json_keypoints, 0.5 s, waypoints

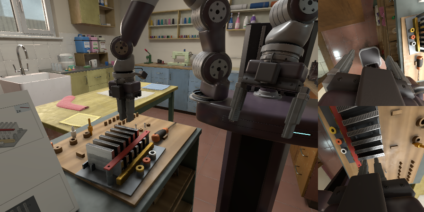R 234 -421 133, 0 1 -100, 0 -100 -1, 20. L 288 -39 214, 27 -11 -96, -40 -92 0, 94. Base. Camera 678 -71 365, -84 -43 -33, -46 89 1
{"right": {"points": [233.4, -422.0, 252.7, 233.6, -400.4, 133.0, 233.7, -440.9, 132.5]}, "left": {"points": [255.5, -25.5, 328.9, 265.4, -91.4, 214.0, 310.7, 13.2, 214.4]}, "base": [0.0, 0.0, 0.000]}

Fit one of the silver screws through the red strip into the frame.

{"right": {"points": [100.6, -475.8, 193.7, 101.3, -454.8, 73.9, 99.7, -495.3, 73.6]}, "left": {"points": [254.8, -25.6, 329.1, 264.8, -91.4, 214.2, 310.1, 13.2, 214.7]}, "base": [-0.1, 0.0, 0.000]}
